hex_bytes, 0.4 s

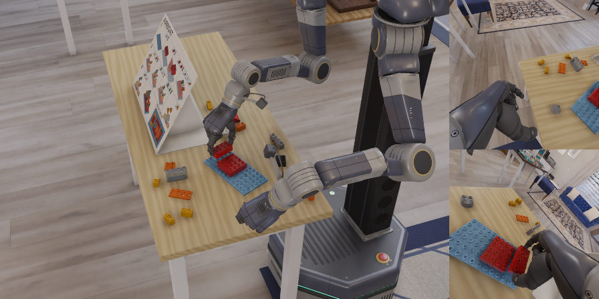R -34 1054 1225, 0 100 0, -77 0 -64, 39, tips 15 10 124, 15 83 125, 6 45 63, -10 43 56, -22 42 51. L 60 999 904, 7 82 56, 89 -31 35, 47, tips 15 -4 124, 15 -89 125, 6 -43 74, -10 -40 66, -21 -39 60. Base. Camera 1111, -1 66 75, 100 2 0

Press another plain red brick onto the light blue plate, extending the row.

7EA7F98337E77E27E7C1C80080080080080080080080080080080080080080080080080080080080080082B800800800800800800800800800800800800800800800800800800
